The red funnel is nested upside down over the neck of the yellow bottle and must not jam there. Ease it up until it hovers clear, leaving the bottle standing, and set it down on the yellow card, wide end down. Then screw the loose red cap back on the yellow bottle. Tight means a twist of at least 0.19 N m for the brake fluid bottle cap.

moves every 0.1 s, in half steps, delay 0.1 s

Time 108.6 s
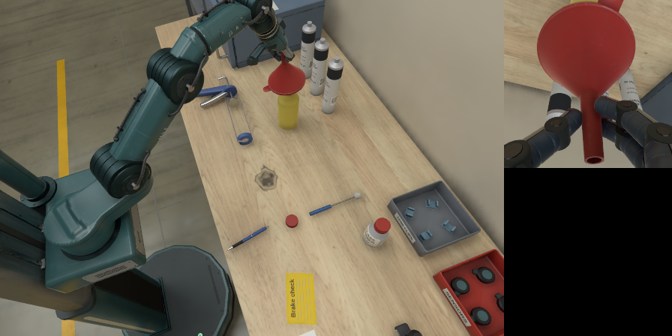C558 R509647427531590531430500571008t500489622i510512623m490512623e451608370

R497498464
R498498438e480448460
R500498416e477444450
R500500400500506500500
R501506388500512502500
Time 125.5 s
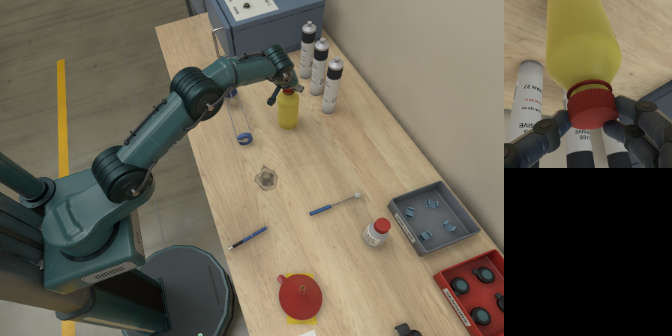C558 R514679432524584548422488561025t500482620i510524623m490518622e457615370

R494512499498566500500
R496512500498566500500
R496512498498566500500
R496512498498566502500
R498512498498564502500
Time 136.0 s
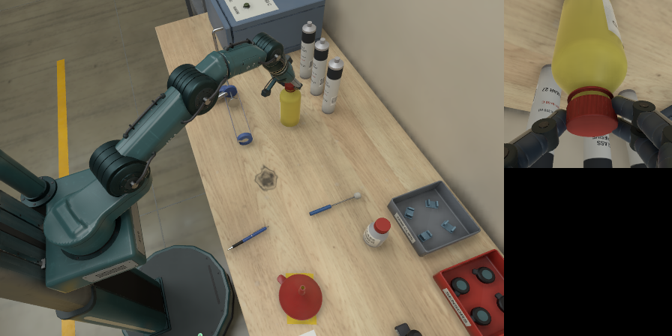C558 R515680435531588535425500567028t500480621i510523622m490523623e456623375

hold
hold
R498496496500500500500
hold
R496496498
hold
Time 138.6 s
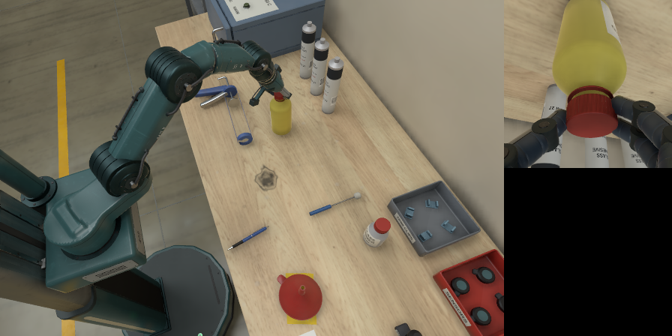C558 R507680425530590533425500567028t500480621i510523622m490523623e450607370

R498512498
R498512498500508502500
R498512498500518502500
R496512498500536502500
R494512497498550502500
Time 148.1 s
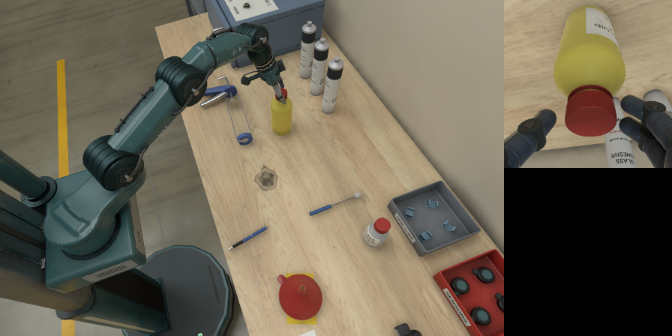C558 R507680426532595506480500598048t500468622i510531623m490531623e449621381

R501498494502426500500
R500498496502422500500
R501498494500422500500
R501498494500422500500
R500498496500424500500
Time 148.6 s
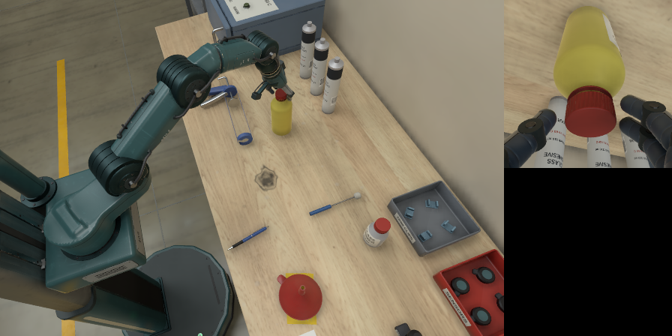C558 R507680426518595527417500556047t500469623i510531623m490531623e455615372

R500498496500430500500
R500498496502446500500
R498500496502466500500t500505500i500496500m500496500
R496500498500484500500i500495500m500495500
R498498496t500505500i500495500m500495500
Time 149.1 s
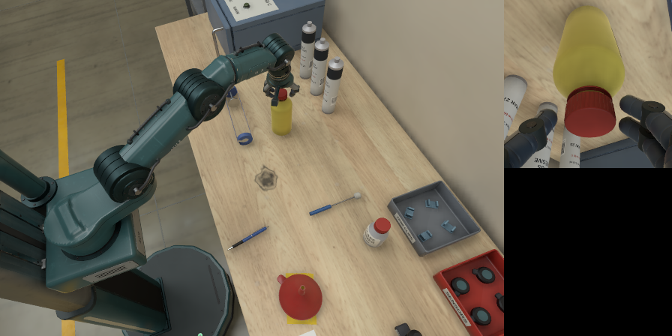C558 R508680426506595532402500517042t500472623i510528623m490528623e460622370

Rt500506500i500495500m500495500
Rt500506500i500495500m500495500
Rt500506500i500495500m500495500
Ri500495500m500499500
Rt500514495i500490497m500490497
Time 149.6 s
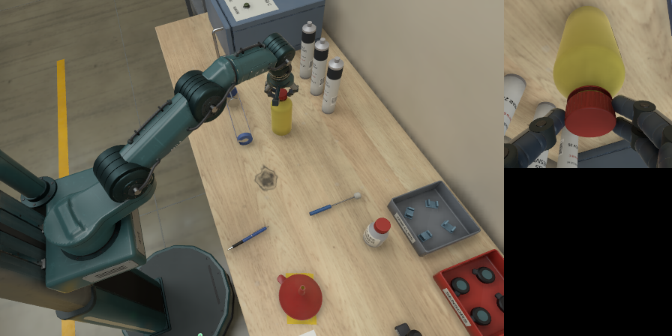C558 R508680426506595532402500517032t500477623i510524623m490524624e460623370

Rt500527488i500480493m500479493
R496498496t500535479i500472488m500471488
R496498496t500534480
R496502498t500534480i500471488m500471488
R496508498t500533481
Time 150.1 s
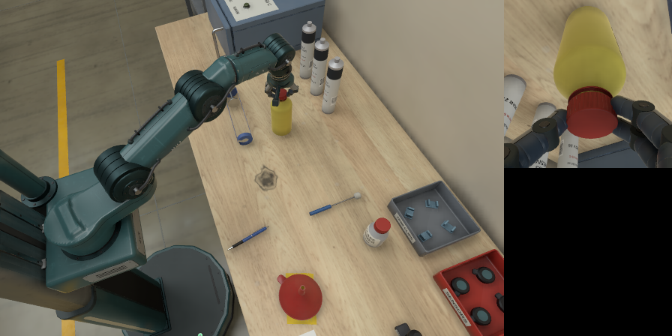C558 R508680426506595532402500517028t500480621i510523623m490523623e460623370

R496510498
R498512500
R498516500500508500500
R496518500500522500500
R496518500500542500500e476474516
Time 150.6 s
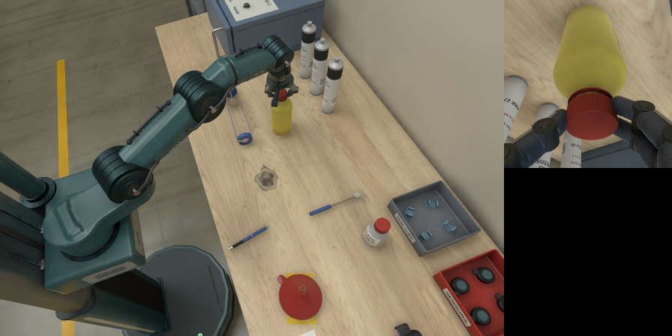C558 R508681426509594532403500525028t500480621i510522622m490522623e459621370

R498520500498558502500e470478519
R496520502498568502500
R498522502498572500500
R498522500498572500500
R498522500500572502500
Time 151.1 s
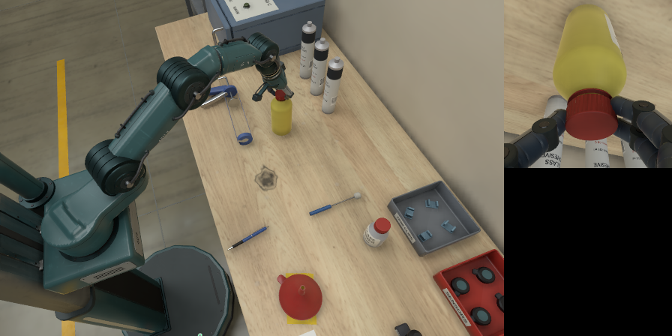C558 R507681426526594522435500576028t500480621i510522622m490522623e452616375

R500522500500572502500
R500522500498566502500
R502522500498550502500
R502522498498534502500
R502522496498518502500
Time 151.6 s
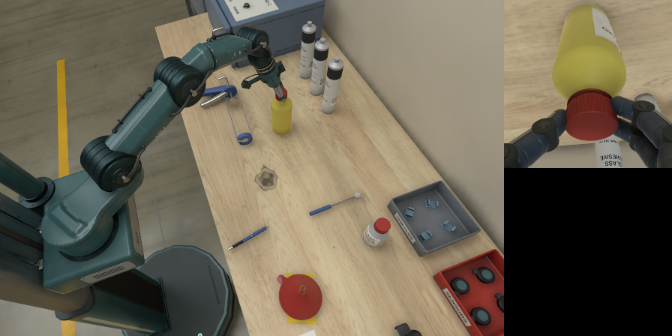C558 R507681426533594508480499598028t500480621i510522622m490522623e449622381

R503522494
hold
hold
R501510494
R499500494
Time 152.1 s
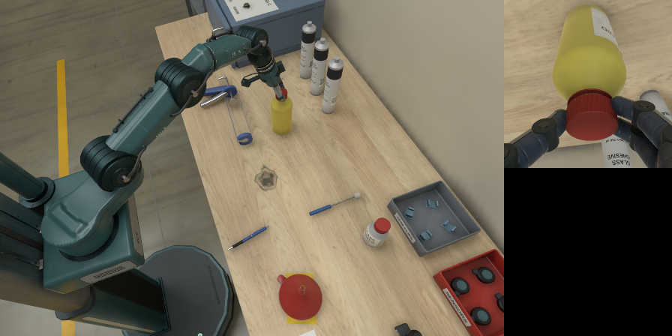C558 R507681426533594507482499598028t500480621i510522622m490522623e449622381

R499496494
R497494494t500526487i500478493m500478492
R495494493t500510497i500492498m500492498
Rt500499500i500501500m500501500
Rt500498500i500502500m500502500
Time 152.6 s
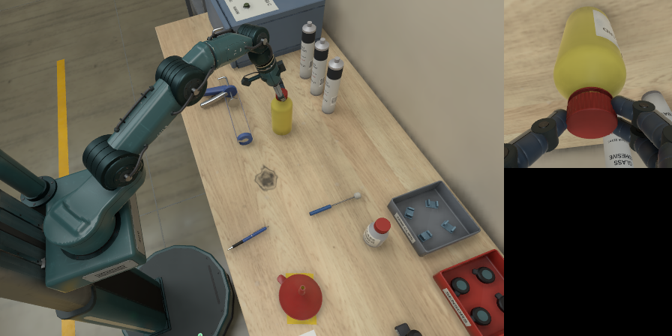C558 R507680426532595506482500598030t500479622i510524623m490524623e449621381

Rt500497500i500502500m500503500
Rt500497500i500503500m500503500
Rt500490500i500508500m500508500
Rt500491500i500507500
Ri500504500m500504500
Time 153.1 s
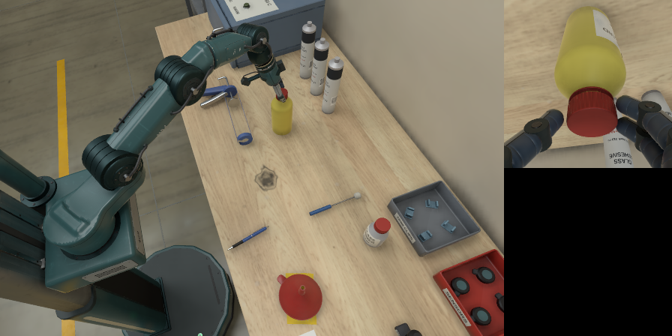C558 R507680426532595506482500598046t500470622i510530623m490531623e449621381

hold
R498496496t500495501i500504501m500503500
R498488496t500488501i500512501m500512500
R496478496t500488500i500512500
R494462495t500491500
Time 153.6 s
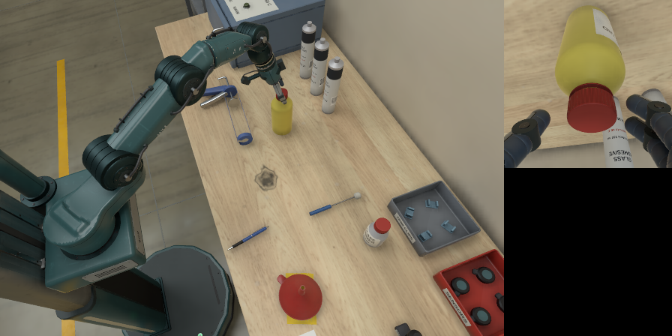C558 R507678426532595506482500598062t500461623i510538624m490538624e449620381

R493448491
R484438482
R473434471
R465442466
R467454469e465454485
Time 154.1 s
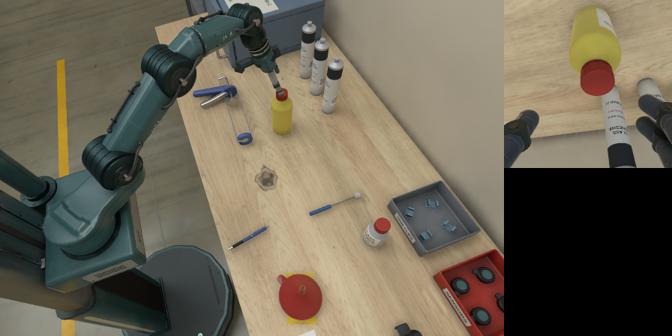C558 R502662422532594506482500598074t500455622i510544623m490544623e443607376

R476468476
R484480482
hold
R497496494
hold
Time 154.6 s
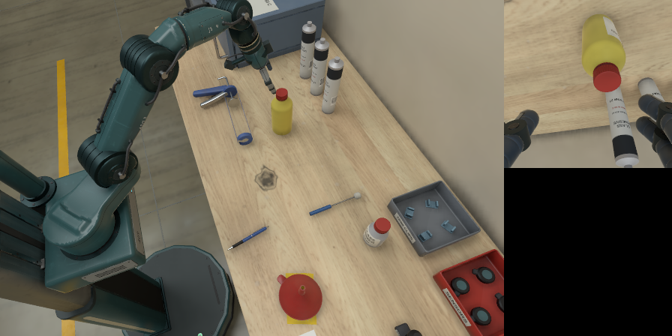C558 R499658418532595506482500598074t500455622i510544623m490544623e439602374

hold
hold
hold
R500500496
hold
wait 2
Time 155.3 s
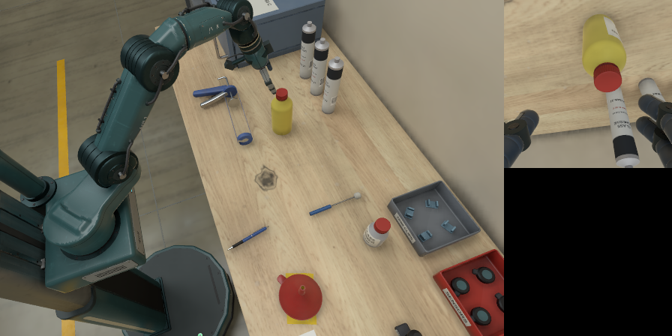C558 R499658418532595506482500598074t500455622i510544623m490544623e439602374

hold
hold
hold
hold
hold
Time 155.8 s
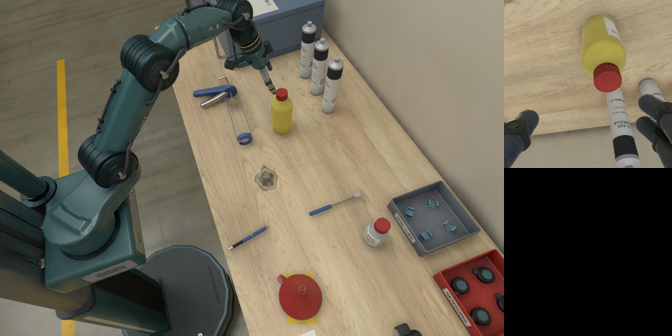C558 R499658418532595506482500598074t500455622i510544623m490544623e439602374

hold
hold
hold
hold
hold
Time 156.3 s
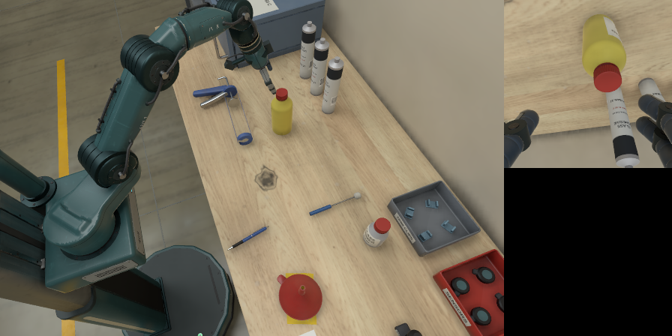C558 R499658418532595506482500598074t500455622i510544623m490544623e439602374

done
